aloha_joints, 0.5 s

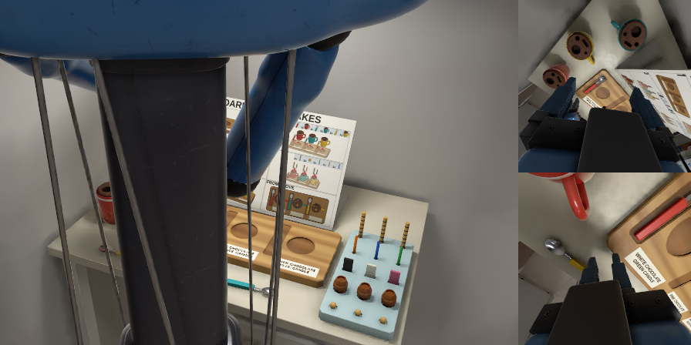R joints -42 19 66 0 -85 13, 427 100 51, 0 0 -100, 49 -87 0, 26. L joints -17 52 49 0 -101 27, 680 29 278, 0 0 -100, 16 -99 0, 94. Torso joints 845. Base. Camera -654 -24 843, 85 -13 -51, -14 -99 3
[-0.303, 0.915, 0.851, -0.001, -1.767, 0.463, 1.00, -0.740, 0.339, 1.144, -0.003, -1.482, 0.229, 0.28, 0.845, 0.000, 0.000, 0.000]

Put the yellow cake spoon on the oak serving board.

[-0.303, 0.914, 0.851, -0.001, -1.767, 0.463, 1.00, -0.817, 0.317, 1.158, 0.003, -1.472, -0.062, 0.28, 0.845, 0.000, 0.000, 0.000]
